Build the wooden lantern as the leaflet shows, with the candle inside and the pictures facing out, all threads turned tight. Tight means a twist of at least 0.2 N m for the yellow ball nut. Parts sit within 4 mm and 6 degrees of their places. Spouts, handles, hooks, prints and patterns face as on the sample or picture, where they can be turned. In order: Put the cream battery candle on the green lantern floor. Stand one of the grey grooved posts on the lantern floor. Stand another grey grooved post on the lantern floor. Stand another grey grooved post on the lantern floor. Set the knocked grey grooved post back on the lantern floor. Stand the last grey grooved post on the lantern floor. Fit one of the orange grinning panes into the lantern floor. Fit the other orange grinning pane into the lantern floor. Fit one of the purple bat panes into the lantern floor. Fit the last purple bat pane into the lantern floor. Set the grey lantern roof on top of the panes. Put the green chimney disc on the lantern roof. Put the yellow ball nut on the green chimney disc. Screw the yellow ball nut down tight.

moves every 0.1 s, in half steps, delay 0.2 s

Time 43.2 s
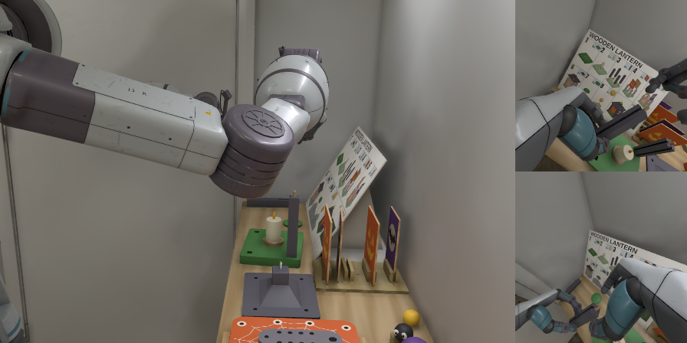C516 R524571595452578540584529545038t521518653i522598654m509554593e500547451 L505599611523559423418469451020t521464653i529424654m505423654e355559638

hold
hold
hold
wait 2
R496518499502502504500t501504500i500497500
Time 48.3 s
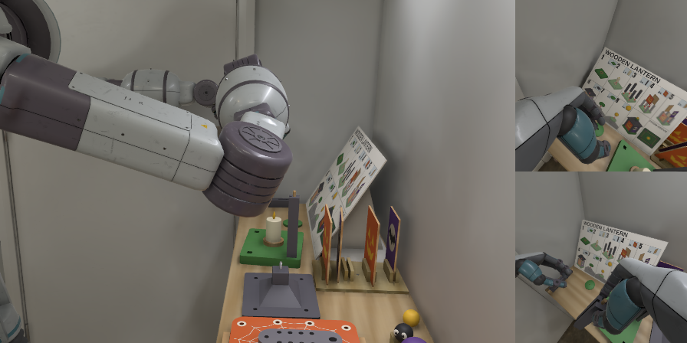C516 R501579586469587539594522526011t521533653i524573655m509556579e499552444 L508595629532569435427474436034t521469653i529415655m506415655e356549642

R458528436470522483500 L538546523526472512500
R503546440469520484500 L535546526528472513500
R543558452468520486500e507472518 L534548528526472515500
R567560468468522486500e512446527 L532548531525472516500
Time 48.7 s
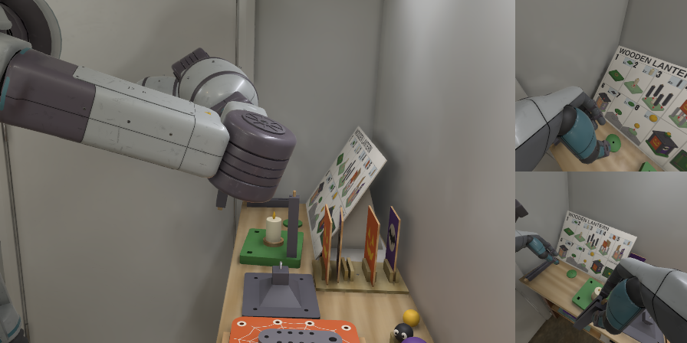C516 R487582571487596525599511507011t521533653i524573655m509556579e501547447 L516605636536582456443482420034t521469653i530415655m506415655e365555640

R560552483474518488500e506456529 L524546538524472518500
R536546492482512494500e496488525 L513544542524472518500
R512534497490506497500 L502542544523472520500
R504516498 L494538545522472521500
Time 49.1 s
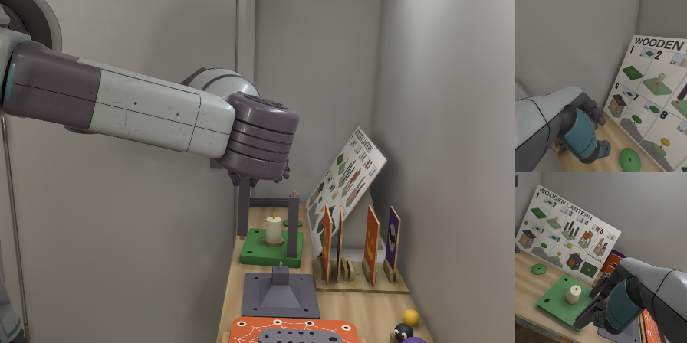C516 R498594563499600506600501491011t521533653i524573655m509556579e502540451 L522615644533592478462492408034t521469653i530415655m506415655e377566635

L490532547520472523500
L484530548519472524500
L480530547516474525500
L475528546516474525500
